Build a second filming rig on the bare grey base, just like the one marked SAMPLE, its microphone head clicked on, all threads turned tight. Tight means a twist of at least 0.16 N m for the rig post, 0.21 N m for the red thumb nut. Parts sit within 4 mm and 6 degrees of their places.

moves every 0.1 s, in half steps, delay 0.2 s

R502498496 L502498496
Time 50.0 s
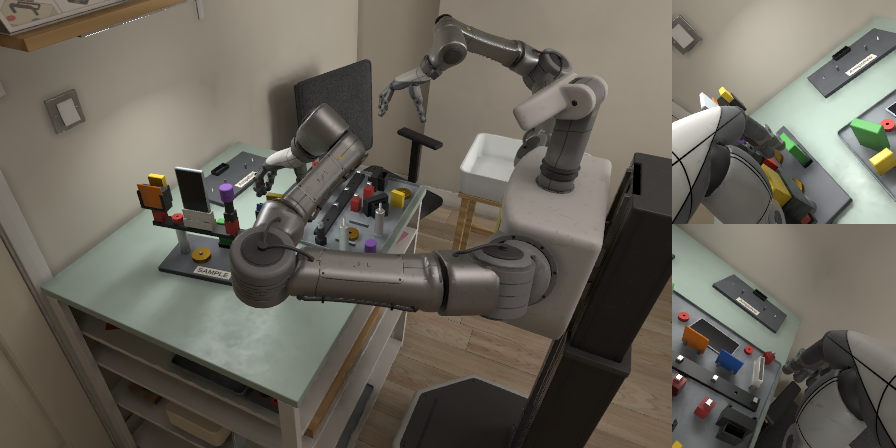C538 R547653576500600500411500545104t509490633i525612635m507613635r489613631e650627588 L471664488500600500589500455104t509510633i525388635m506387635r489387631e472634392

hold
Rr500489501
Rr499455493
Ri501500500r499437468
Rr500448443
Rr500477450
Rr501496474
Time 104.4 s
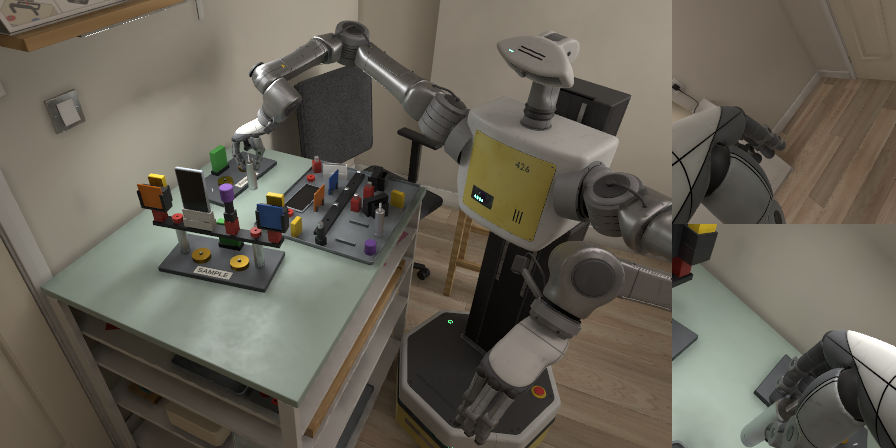C538 R434681551500600500403500524017t516533634i525566635m506566635r489547560e511615615 L558663354500600500579500562104t509510633i525388635m506387635r489387631e666631361

R414532558498472504500t501530488
R415532556498472504500t501530488
R417530555498474504500t501530488
R422526551498476504500t501530488
R439520540498482504500t501530488e470506472
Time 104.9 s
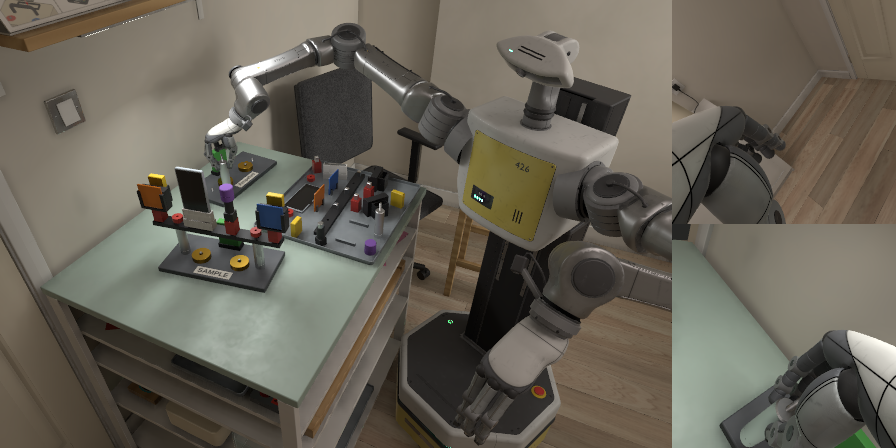C538 R411690567500600499400500499017t516534634i526566635m506566635r489547560e508617613 L558663354500600500579500562104t509510633i525388635m506387635r489387631e666631361

R457512529500488504500t501530488
R477502513500494504500t501530488
Rt500530488
Rt500530488
Rt500530488
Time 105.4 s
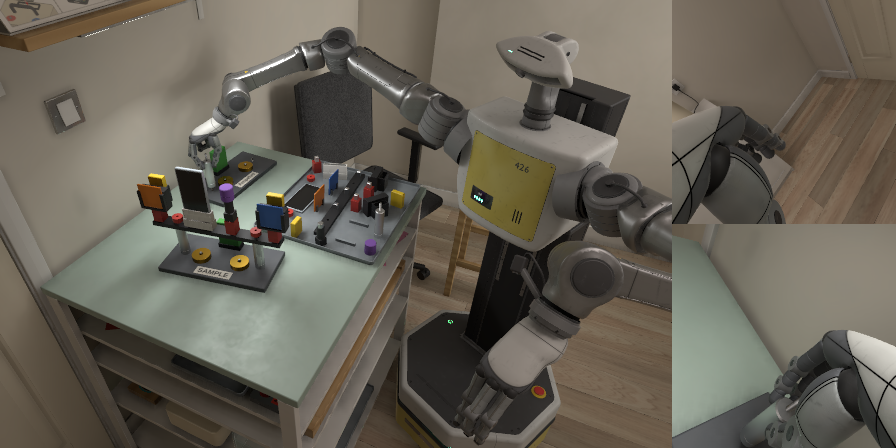C538 R400693573499600498401498489017t516534634i526566635m506566635r489547560e503618609 L558663354500600500579500562104t509510633i525388635m506387635r489387631e666631361

Rt500530488
Rt500530488
Rt500530488
R505494498t500530488
Rt500530488
Rt500530488
Rt500530488
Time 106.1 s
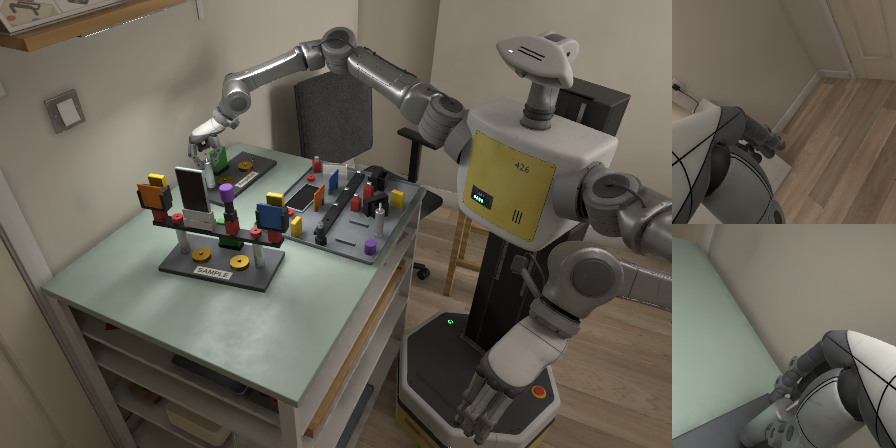C538 R401693573498600498401498489017t516534634i526566635m506566635r489547560e504618609 L558663354500600500579500562104t509510633i525388635m506387635r489387631e666631361

Rt500530488
R503500499t500530488
R504506500t499530488
R504512500t499530488
R504514500t499530488
R503510499t499530488
Rt499530488
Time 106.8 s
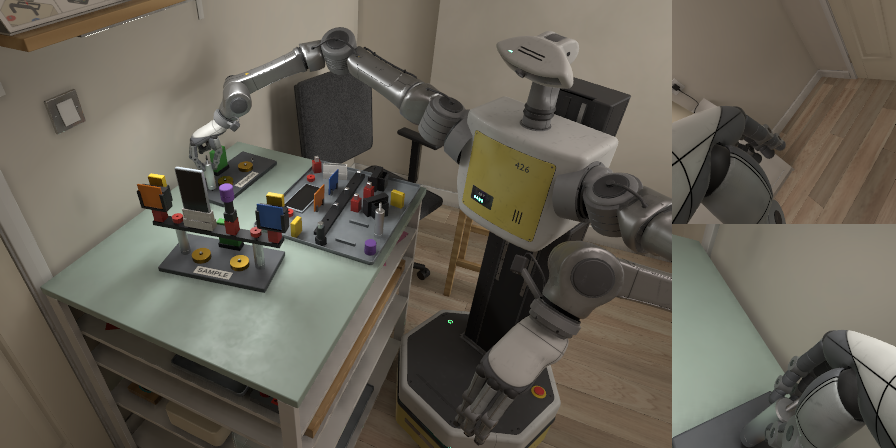C538 R401696573498600498401498489017t516534634i526566635m506566635r489547560e503618609 L558663354500600500579500562104t509510633i525388635m506387635r489387631e666631361

Rt499530488
Rt499530488
Rt499530488
Rt499530488
Rt499531488i496483494
R503498499501500498500t499532487i496483493m500484493
R502500501504506497500t499525491i498487495m500488495
R503502499504532497500t499509498i500495499m500496499
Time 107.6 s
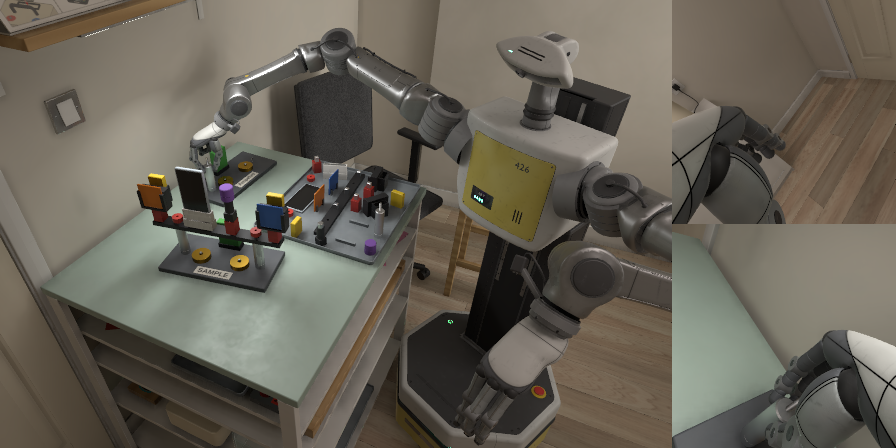C538 R401696573498600498401498489017t516533634i525566636m506566635r489547560e503618608 L558663354500600500579500562104t509510633i525388635m506387635r489387631e666631361

R503500499501562498500t500500499i501500500m500501500
R502500501501580498500t500500499
R502500501501594498500t500501500
R502498501503606499500t500503500i499497499m501498499r500496511
R502496501503614499500t501511498i498493498m501495498r500497509
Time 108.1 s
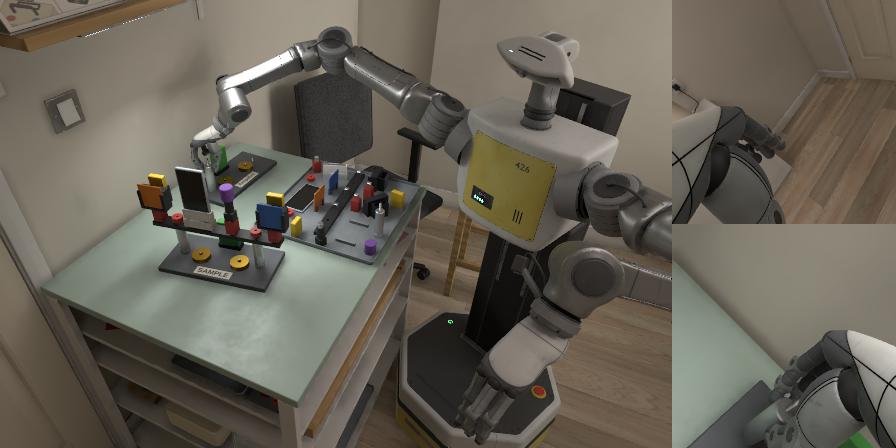C538 R401697573500600499410501544021t515531634i527567636m506568636r489547560e497615600 L558664354500600500579500562104t509510633i525388635m506387635r489387631e666631361

R503496499503616499500t501511497i498494498r500499503
R503498499503614499500t500503499i500499500m499500500r500503494
R503496499503602499500t500499500i501502501m499502501r500503493
R503496499503562499500m499503501r500502495
R503496499501510498500t500499500i500502500
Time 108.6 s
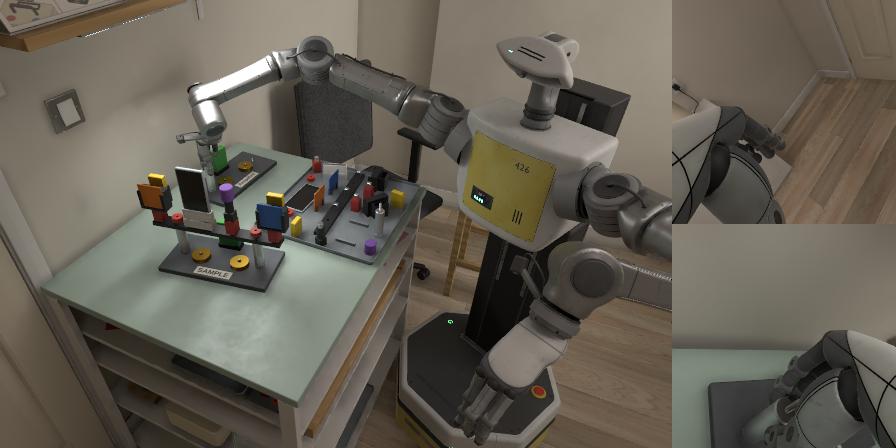C538 R401697573500600499481501598020t515530634i526567636m506567635r489546564e483620576 L558664354500600500579500562104t509510633i525388635m506387635r489387631e666631361

R504496502500452500500i500502500m500502500
R504496502500410500500t499497500i500504500m500504500
R506496501500390500500t499496500i500504500m500504500
R504498500500388500500m500503500
R503498499499386502500t500499500i499503500r500498504
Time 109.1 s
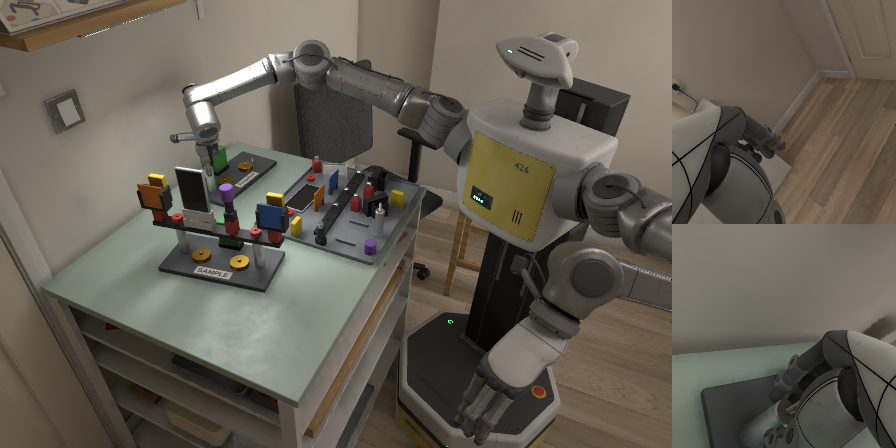C538 R401697574501600500447500585029t515527635i527572636m506572636r489547560e489616588 L558663354500600500579500562104t509510633i525388635m506387635r489387631e667631361

R504500497497388501500t501505500i499495500m501497500r500497511
R504498500497400501500t501507500i499494500m501494500r500497510
R503496499497412501500t501507499i499494499
R500494500498430504500t500503499i499496499m500499499
R499494502498462504500t501509497i499493497m500496497r500500499
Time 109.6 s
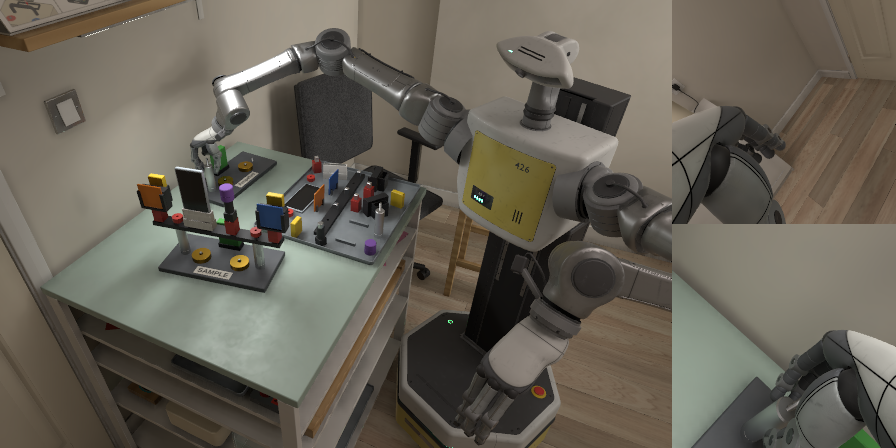C538 R401697573501600501401501514022t515531634i526569636m506569636r489543571e501618606 L558663354500600500579500562104t509510633i525388635m506387635r489387631e666631361

Rt502518495i499489497m500492496r500500497
Rt503529489i498485495m500488495
Rt504535485i497482494m499486494r500500497
Rt503532487i497484494m499487495r500500497
R503496499498510499500t503529489m500488495r500500497
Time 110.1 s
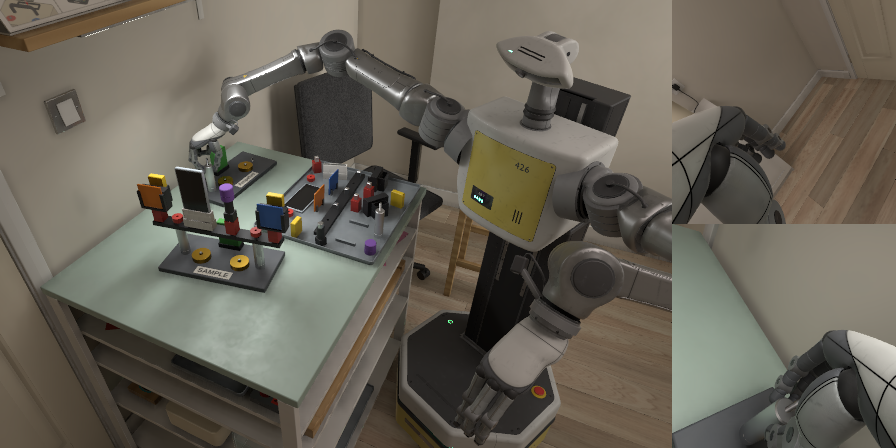C538 R401697573500600501401500490017t516533634i526566635m507566634r489543568e502619608 L558664354500600500579500562104t509510633i525388635m506387635r489387631e666631361

R503498499498538499500t502526490i497485495m500490496r500500497
R503498499500566500500t502522493i497487496m500492497r500501497
R503496499502584501500t501516495i498491497m500495498r500501497
R503496499503600499500t501514496r500501497
R502496501503610499500t501512497i499492498m500496499r500501498
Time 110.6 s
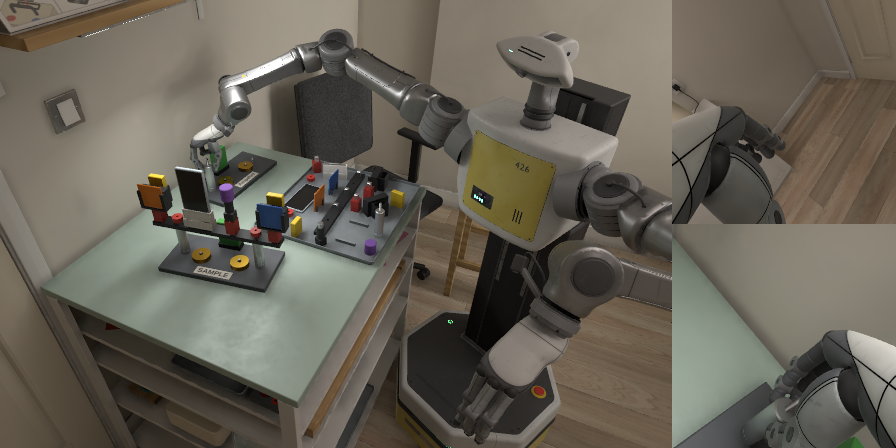C538 R401697573500600499403500523017t516533634i526567636m506566634r489544563e499618604 L558663354500600500579500562104t509510633i525388635m506387635r489387631e666631361

R500496500503614499500t501511497i499493498m500496499e438500400
R503496499503614499500t500507498i499496499m500498499
R503496499503614499500t500502500i500501500m500501500r500499501
R503498499503592499500t500501500
R503498499503548499500t500501499i500502500m500501500
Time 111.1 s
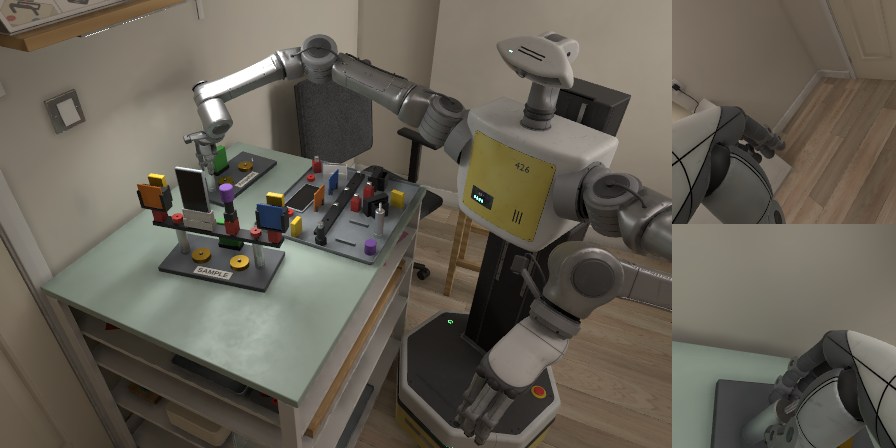C538 R401697574500600499477501597020t515531634i526566636m507567635r489545561e485620581 L558664354500600500579500562104t509510633i525388635m506387635r489387631e666631361

R504498500500494500500t500501499i500502500m500501500
R504498502500438500500t500500499i500502500m500501500
R504496502500402500500t499496500i500505500m500505500
R504496500500388500500i499506500m500505500r500500504
R504496500500386500500t499497500i499504500r500499506
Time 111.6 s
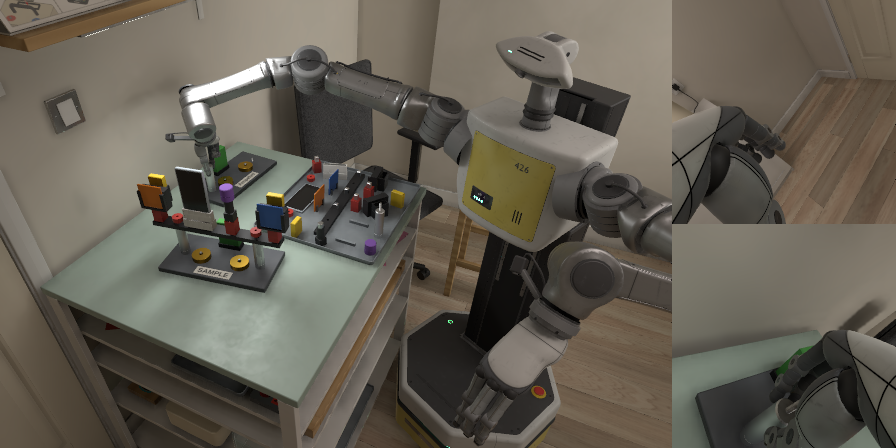C538 R400697573500600500468500595024t515530634i526569636m507569635r489544562e487618585 L558664354500600500579500562104t509510633i525388635m506387635r489387631e667631361

R503498499499388502500t500499500r500499506
R503498499497394501500t501504500i500495499m500497500r500500506
R504498500497406501500i500494500m500496501
R504498502497416501500t501504501
R501494503498440504500t501504500i500497500m500496500
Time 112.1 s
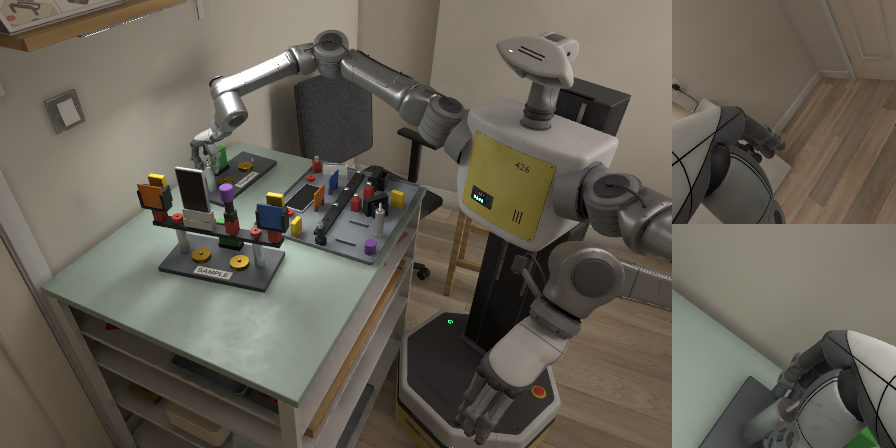C538 R401697573501600501403501525027t515528634i526571635m507572635r489543570e500619605 L558663354500600500579500562104t509510633i525388635m506387635r489387631e666631361

R500494504498470504500t501504500i500500499m500499499
Rt500507498i499495498m500496498r500500499
Rt502519494i498489497m500491496r500500497
Rt503530488i498483495m499485494
Rt503533486i497482494m499485493r500500497
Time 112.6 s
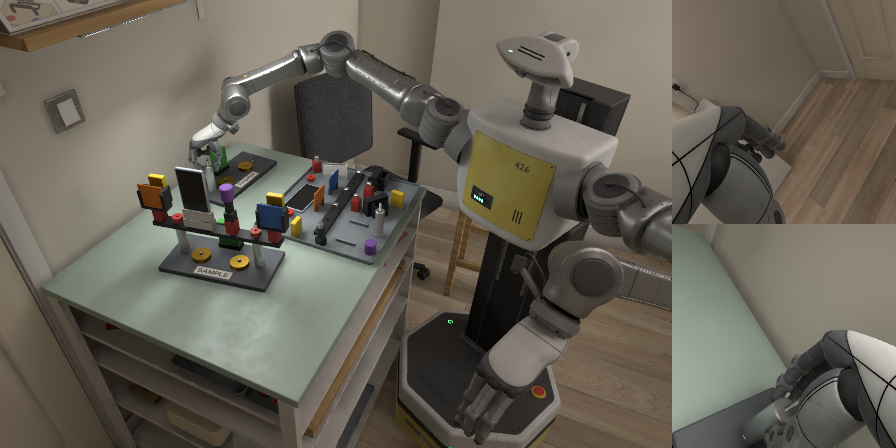C538 R401697573500600500401500489020t516532634i525568635m507568635r489544571e502620609 L558663354500600500579500562104t509510633i525388635m506387635r489387631e666631361

R503498499500520500500t503532487i497482494r500500497
R503498499500550500500t503529488i497484494m500488495r500500497e484484475
R503498499500572500500t502525490i498486495m500489496r500500497
R501498498500588500500t501521493i498488496m500491497r500501497
R500498500501604498500t501518494i498489497m500493497r500501497
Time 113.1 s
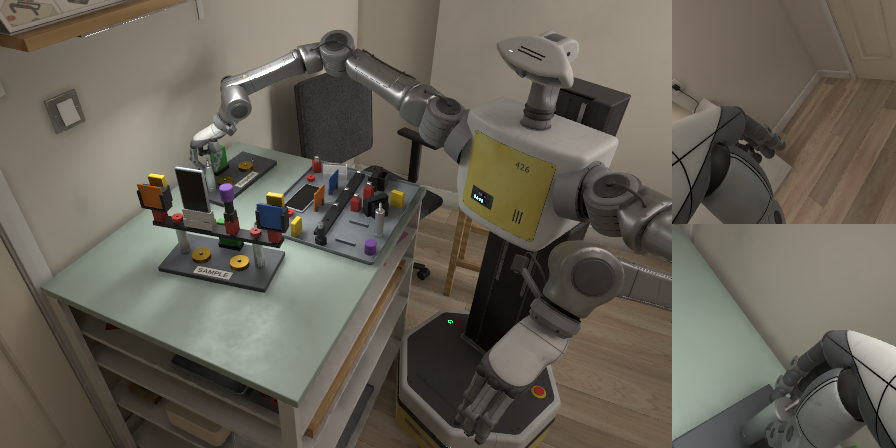C538 R401697573500600499401500512017t516534634i526567635m506566634r489544566e500618605 L558663354500600500579500562104t509510633i525388635m506387635r489387631e666631361

R500496500503612499500t501515496i498491498m501494498r500501497
R500496500503614499500t500513496i499493498m501496498
R503498499503614499500t500507498i500497499m500498499r499500500
R503498499503614499500t500501500i500501500m499500500r500500502
R503498499503582499500i500502500m499501500
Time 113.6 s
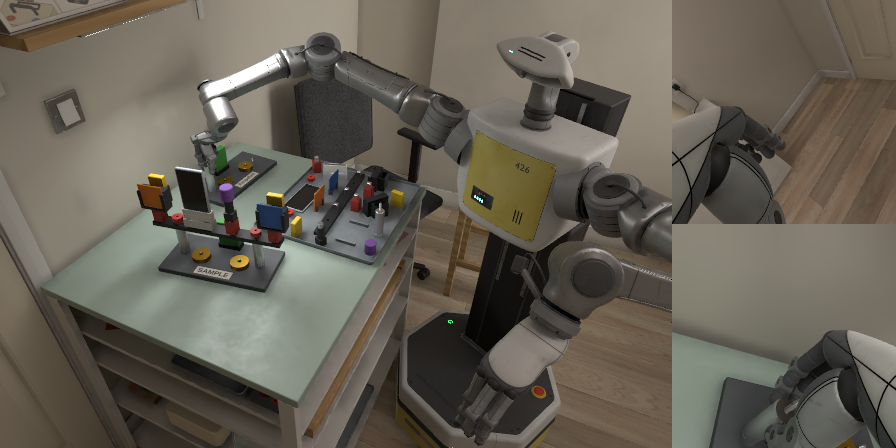C538 R401697573500600499453501588019t515531634i526566635m507566634r489545562e487619585 L558664354500600500579500562104t509510633i525388635m506387635r489387631e666631361

Rt500501500e479516452
R504498502501474498500t500501499i500502500m500501500
R504496502500422500500t500499499i500502500m500502500
R504496502500396500500t499496499i500505500m500506500r500499501
R504496500500390500500i500505500r500499504
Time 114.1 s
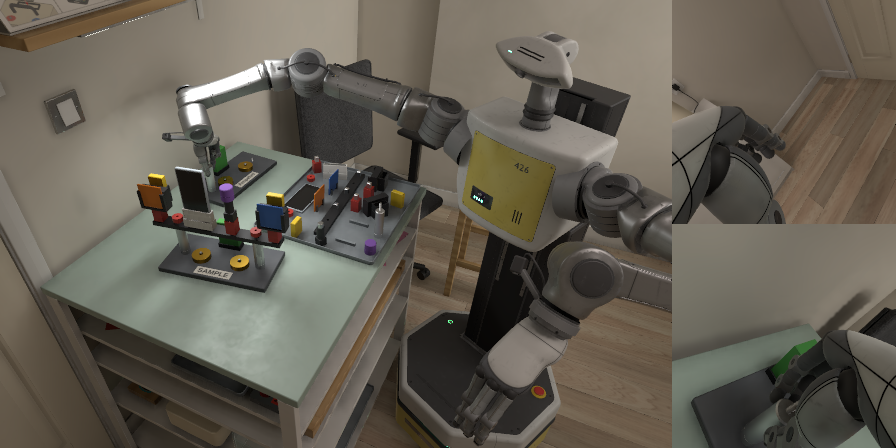C538 R400697573500600500481500598022t515530634i526569635m506568635r489545564e485619581 L558664353500600500579500562104t509510633i525388635m506387635r489387631e667631361

R503498499500388500500m501504500r500499506
R503498499497388501500t500500501i500499500m501501501r500499506
R504498500497396501500t501504501i500495500m501496501
R504496500497408501500i500495500
R502496501497420501500t501506500i500495500m500494500
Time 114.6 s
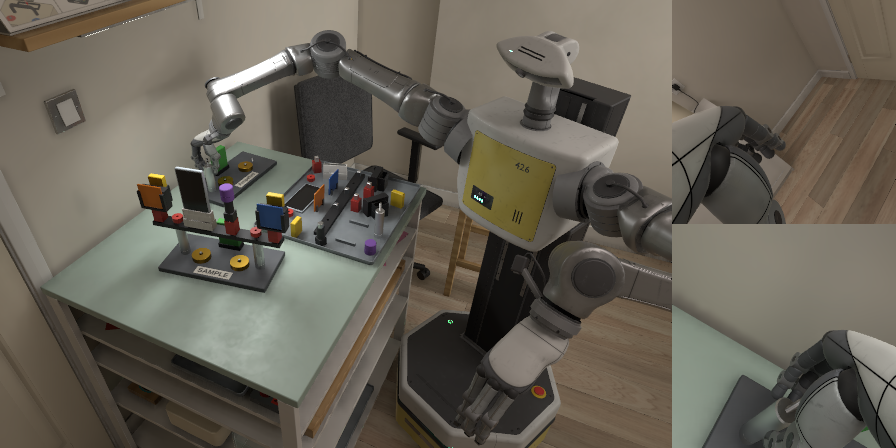C538 R401697573501600501407501536031t515527634i526573636m507574635r489543570e499618604 L558663354500600500579500562104t509510633i525388635m506387635r489387631e666631361

R499494502498450504500t500503500i499499500m500499500
Rt501509498i499495499m500495498r500500499
Rt502520493i498490496m499491495r500500497
Rt502520493
R502496501t501518494i499490497m500492497r500500497
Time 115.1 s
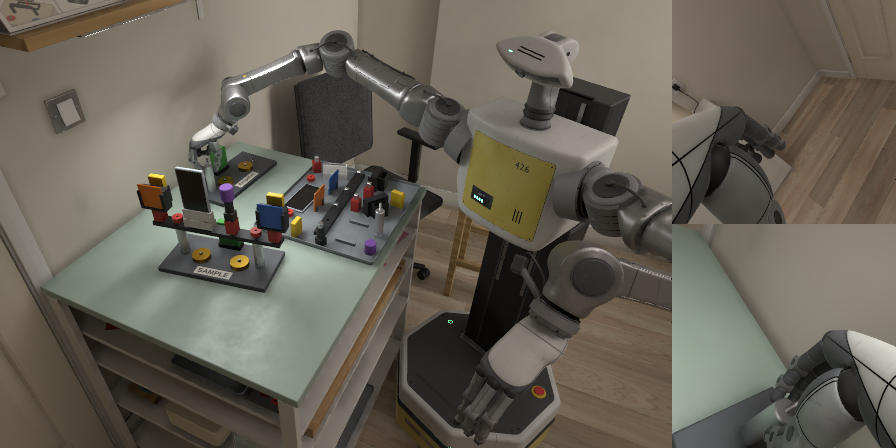C538 R401697573500600501400500490020t515532634i526568636m507568635r489543570e502620608 L558663354500600500579500562104t509510633i525388635m506387635r489387631e666631361

Rt502521493i498489497m500491497r500500497
R503496499500514500500t503529489i498485495m500487495r500500497
R503496499498544499500t503528489r500500497e486486479
R503496499500570500500t502526491i498487496m499489496r500501497
R503496499500590500500t502526491r500501497
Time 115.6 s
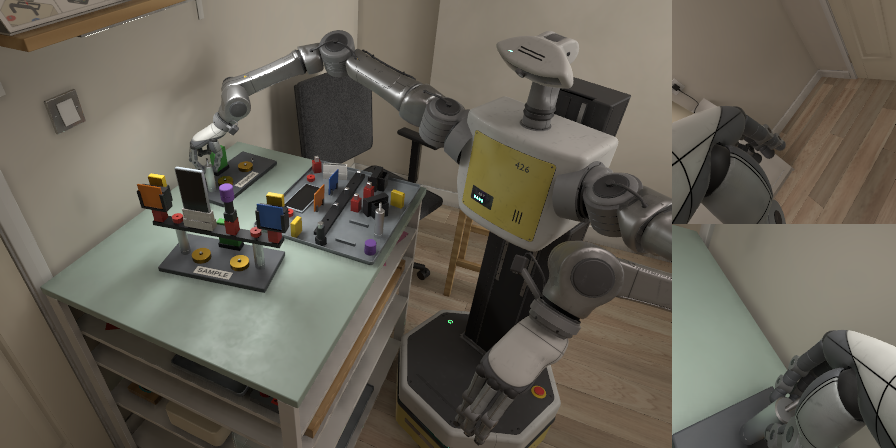C538 R401697573500600500400500498017t516533634i526567635m507567634r490543565e501619607 L558663354500600500579500562104t509510633i525388635m506387635r489387631e666631361

R503496499502604501500t502525492
R500496500503612499500t501521493i497490496m500491496r500501498
R500496500503614499500t501516495i498492497m500494497
R502496501503614499500t500508498i499496499m500497499e435516387
R502496501503614499500t500501499i501500500m500501500r500499501
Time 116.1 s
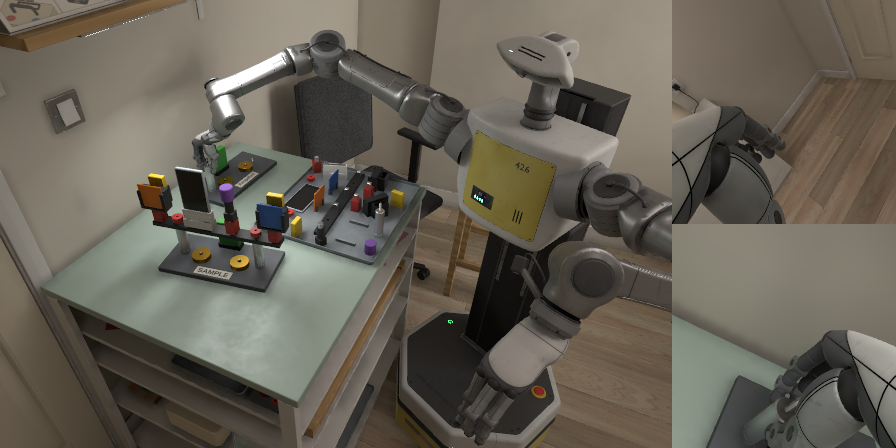C538 R401697573500600499435501576018t516532634i526566635m506566635r489545561e490617590 L558664354500600500579500562104t509510633i525388635m506387635r489387631e666631361

R503496499503584499500i501501500
R503498499501538498500t500501499i500502500m500501500
R505496503500480500500i500502500m500501500
R505496503500428500500t500499500i500502500
R504496500500398500500t499496500i500506500m500505500r500500501
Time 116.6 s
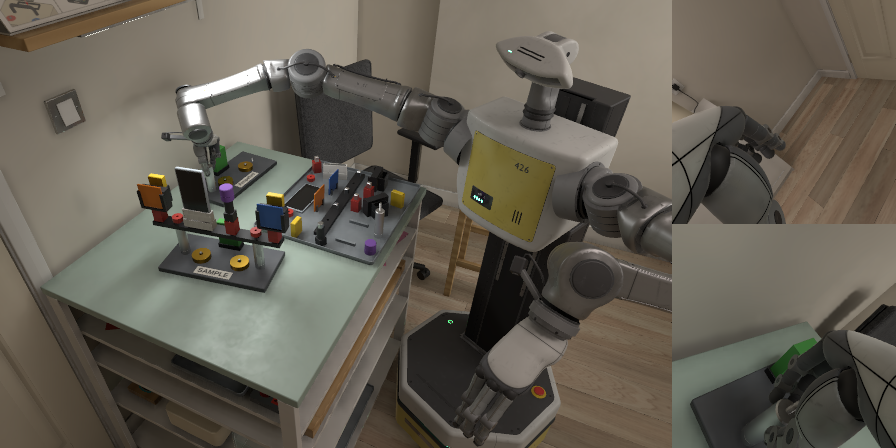C538 R400697573500600500497500600022t515530634i526568635m506568635r489544562e482621576 L558664354500600500579500562104t509510633i525388635m506387635r489387631e667631361

R504498500500388500500r500500505
R503498499500386500500i499504500r500499506
R503498499499386502500t500500501i499500500m501500500r500500508
R504498500497394501500t501505500i499496500m500496500
R504498500497406501500
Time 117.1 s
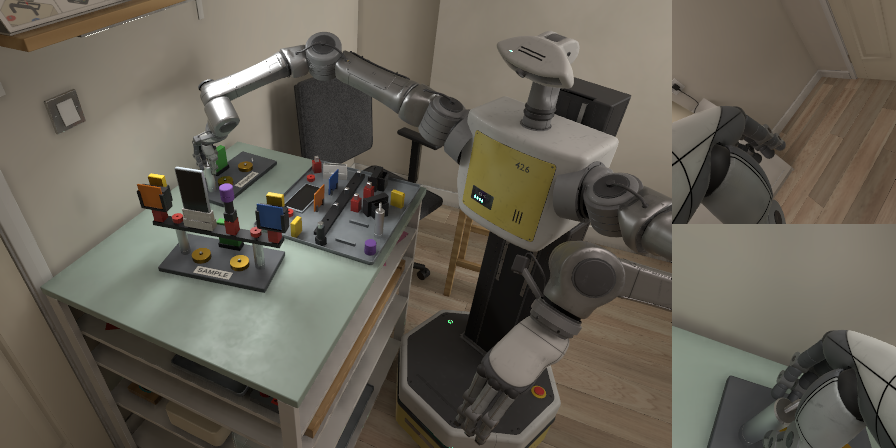C538 R401697573501600501412500547031t515526634i526574635m507573635r490543569e496617600 L558663354500600500579500562104t509510633i525388635m506387635r489387631e666631361

R502496501497416501500t501506500i500496500m500495500
R501494503498446504500i500496500m501500500
R501494503498476504500t500501500i500499500m500499500
Rt501512496i499495498m500495497r500500499
R503498499497502501500t503526490i498489496m499488495r500500497
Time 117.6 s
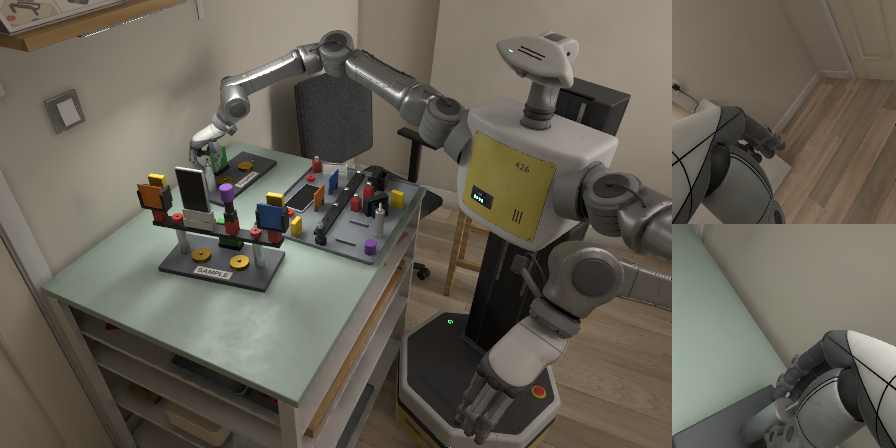C538 R401697573500600501400500490022t515531635i526569636m507569635r489544572e502620608 L558663354500600500579500562104t509510633i525388635m506387635r489387631e666631361

R503496499497502501500t504534485i498484494m499484493
Rt504536484i498483494m499484493r500500497
R501496498500524500500t504535484i498482494r500500497
R503496499501556498500t503533485i497484494r500500497e481482472
R501496498500576500500t503530487i497485495m499487494r500500497
